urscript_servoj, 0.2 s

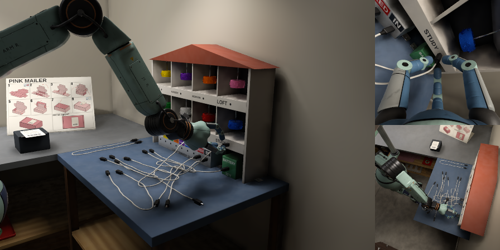R joints 22 49 96 -34 -42 79, 697 -195 130, 91 2 -41, 23 -86 46, 23, tips 0 -19 147, 17 9 147, -17 10 147. Torso joints 288. Base. Camera -17 -975 454, 58 78 -24, 80 -59 1
servoj([0.3817, 0.8491, 1.6775, -0.5979, -0.7260, 1.3842])
rq_move(214)
set_thumb([0.000, -0.019, 0.147])
set_index([0.017, 0.009, 0.147])
set_middle([-0.017, 0.010, 0.147])
set_torso([0.288])
set_base([0.000, 0.000, 0.0000])

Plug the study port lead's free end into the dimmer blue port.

servoj([0.3910, 0.8204, 1.7238, -0.5989, -0.7436, 1.3755])
rq_move(215)
set_index([0.016, 0.009, 0.147])
set_base([0.000, 0.000, 0.0003])
